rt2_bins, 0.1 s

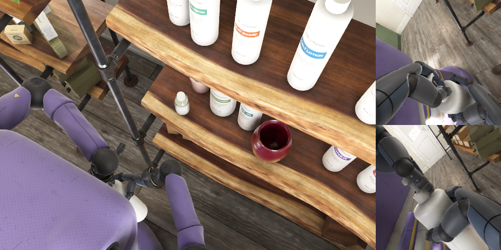R 287 -29 615, -96 15 -23, 22 91 -35, 59, tips 14 4 105, 26 78 107, 7 78 107. L 300 -5 675, -11 -38 -92, 34 -88 32, 7, tips 33 -30 102, 26 -53 106, 7 -53 106. Camera 215 -397 1879, 29 21 -93, 50 -87 -4

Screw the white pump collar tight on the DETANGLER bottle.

0 128 128 128 128 128 128 121 128 128 128 128 128 128 128 128 128 128 128 128 128 128 128 254 127 139 133 128 118 132 128 121 130
